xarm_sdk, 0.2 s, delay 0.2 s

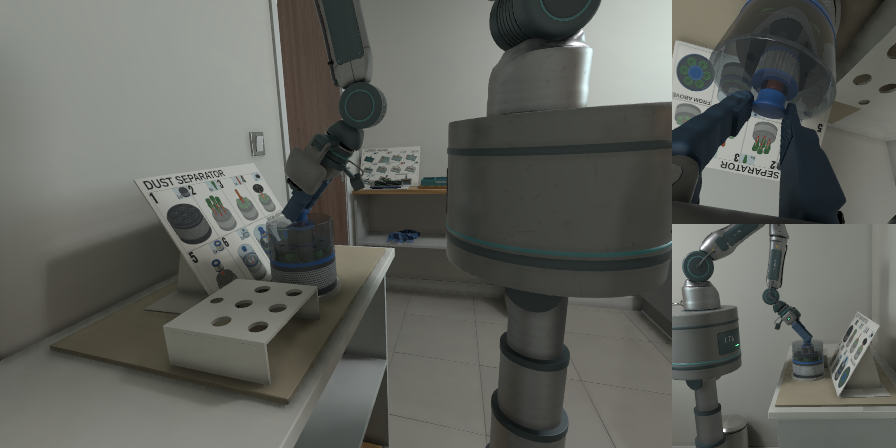R 408 253 1046, 60 22 -77, -34 94 0, 38. Base. Camera -93 702 1177, 63 -74 -23, -77 -64 -6
arm.set_servo_cartesian([407.7, 253.4, 1045.7, 179.7, 39.7, -160.2])
arm.set_gripper_position(363)
base.move(0.0, 0.0, 0.0)

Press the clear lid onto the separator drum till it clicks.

arm.set_servo_cartesian([407.0, 252.9, 1040.6, 180.2, 39.8, -159.9])
arm.set_gripper_position(245)
base.move(-0.1, 0.0, 0.0)
